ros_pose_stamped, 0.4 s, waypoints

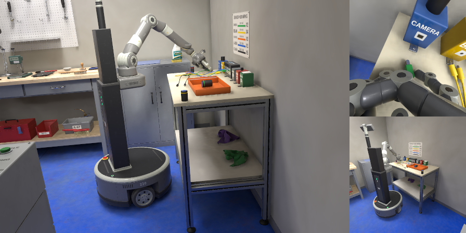R 792 141 877, 61 -27 -75, -12 -96 25, 18, tips 0 -17 161, 30 -53 61, 0 25 178, -30 -54 60. Base. Camera -406 -2128 1274, 33 89 -30, 93 -37 -8
pose: {position: {x: 0.7921, y: 0.1411, z: 0.8772}, orientation: {x: 0.934, y: -0.015, z: 0.328, w: 0.137}}
gripper: {position: 0.0181}
thumb: {thumb_x: 0.0000, thumb_y: -0.0166, thumb_z: 0.1609}
index: {index_x: 0.0303, index_y: -0.0530, index_z: 0.0612}
middle: {middle_x: 0.0000, middle_y: 0.0249, middle_z: 0.1782}
ring: {ring_x: -0.0303, ring_y: -0.0539, ring_z: 0.0601}
base: {forward: 0.0000, left: 0.0000, turn_left: 0.000}

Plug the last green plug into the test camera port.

pose: {position: {x: 0.7922, y: 0.1411, z: 0.8771}, orientation: {x: 0.934, y: -0.015, z: 0.328, w: 0.137}}
gripper: {position: 0.0000}
thumb: {thumb_x: 0.0000, thumb_y: -0.0009, thumb_z: 0.1629}
index: {index_x: 0.0303, index_y: -0.0519, index_z: 0.0610}
middle: {middle_x: 0.0000, middle_y: 0.0169, middle_z: 0.1782}
ring: {ring_x: -0.0303, ring_y: -0.0531, ring_z: 0.0597}
